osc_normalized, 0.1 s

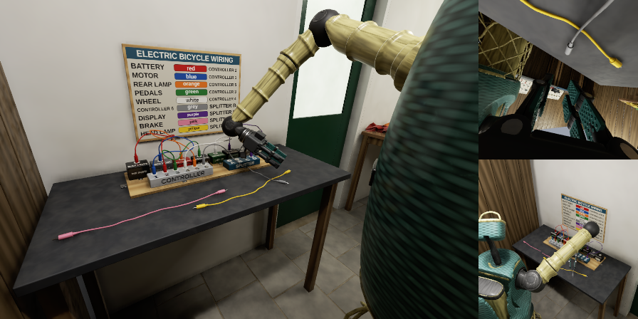R 524 -345 102, -87 -19 -46, 20 -98 2, 30. Base. Camera 194 378 408, 54 -75 -37, -80 -59 3

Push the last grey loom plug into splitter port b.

[-0.010, -0.015, -0.077, 0.007, 0.046, 0.012, 0.47, 0.000, 0.000, 0.000]
